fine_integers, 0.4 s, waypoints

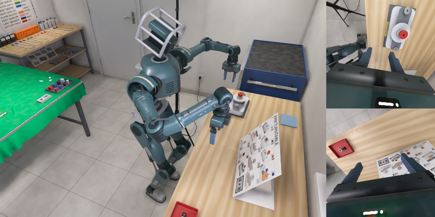R 487 -252 317, 0 0 -100, 0 100 0, 110. L 355 374 244, -1 0 -100, 100 -5 -1, 49. Base. Camera 669 -992 1037, -42 67 -61, 86 51 -3
48697,-25160,31653,-3,31408,6,11000,35452,37399,24420,-22768,-21579,70,4865,0,0,0

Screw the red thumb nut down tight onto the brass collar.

done
